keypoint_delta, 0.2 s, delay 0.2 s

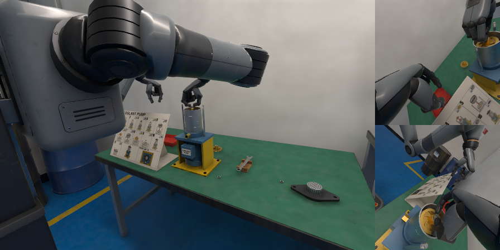R 12 148 845, 0 100 0, -87 0 50, 1, tips 17 33 107, 25 57 109, 6 44 69, -13 41 61. L -188 116 975, -1 100 1, -80 0 -59, 12, tips 17 -27 124, 25 -66 125, 6 -44 75, -13 -40 66. Base. Camera 456, -2 27 96, 100 8 0

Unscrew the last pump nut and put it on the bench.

R502502500492501485509501511t500498500i500503500m500500500r500500500 L500500500504500502497500497t500500499i500500500m500499499r500500500 B500500500
